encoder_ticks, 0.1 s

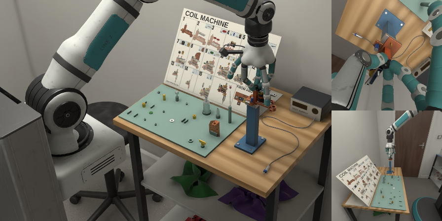R joints 11 42 82 0 56 2, 672 -119 235, 0 0 -100, 97 -24 0, 6, tips 0 -11 146, 89 -29 145, 6 8 145, -5 11 146, -89 -29 145. Torso joints 789. Base. Camera -444 -944 1162, 54 60 -59, 71 -70 -6
2175,2527,2984,2048,2683,2075,6,0,-11,146,89,-29,145,6,8,145,-5,11,146,-89,-29,145,789,0,0,2048

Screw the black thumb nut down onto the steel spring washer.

2177,2525,2983,2047,2686,2083,15,1,18,124,89,-29,145,-7,-10,129,3,-17,127,-89,-29,145,789,0,0,2048
